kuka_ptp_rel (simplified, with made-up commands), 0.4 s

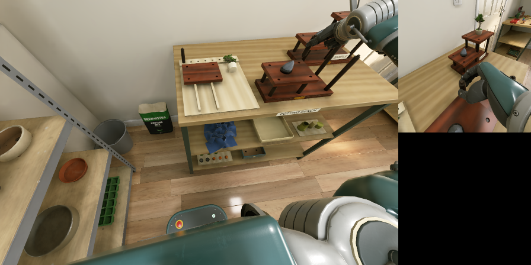R joints 93 82 -83 83 -121 56 -90, 607 -571 1012, 59 20 -79, 35 -94 3, 12, tips 15 32 124, 24 59 125, 7 60 125, -10 43 56, -22 42 51. Torso joints 594. Base. Camera 119 -20 1301, 52 -10 -85, -20 -98 0

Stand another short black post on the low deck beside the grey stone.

PTP_REL {A1 -0.64, A2 0.32, A3 -0.27, A4 0.31, A5 -0.27, A6 -0.79, A7 0.57}
GRIP(0.0)
